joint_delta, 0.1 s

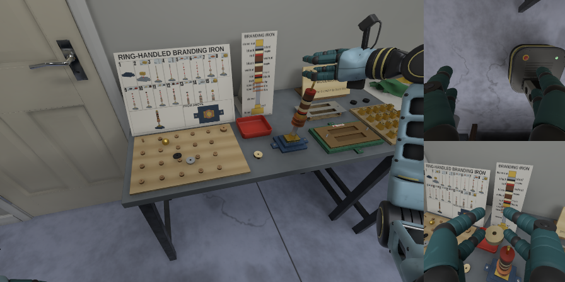R joints 28 40 22 110 64 -80 76, 566 -381 1086, 88 33 -35, 35 -94 -1, 24, tips 19 -20 131, 19 20 131, -19 21 131, -19 -21 131. L joints 85 114 -105 143 -105 76 -59, 251 369 789, 0 0 -100, 0 -100 0, 112, tips 19 66 131, 19 -66 131, -19 -66 131, -19 66 131. Torso joints 599. Base. Head -12 45. Camera 131 -17 1302, 69 -15 -71, -21 -98 0

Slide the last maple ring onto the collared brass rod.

R490505525465517504457501t500500500i500500500m500494498r500507498 B500500500
